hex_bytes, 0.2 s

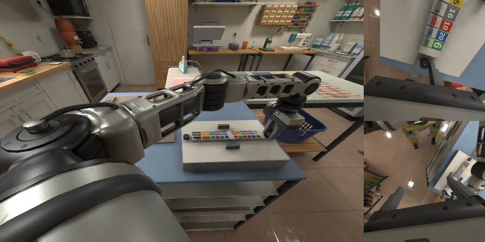R 206 -17 43, 0 100 0, -67 0 74, 110. L 356 351 350, 0 100 0, -12 0 99, 24. Base. Head 48 39. Camera 426, 0 63 78, 100 0 0

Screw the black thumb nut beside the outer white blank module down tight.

8008008008008008000008077EC8018037F9DAFD1B800800800800800
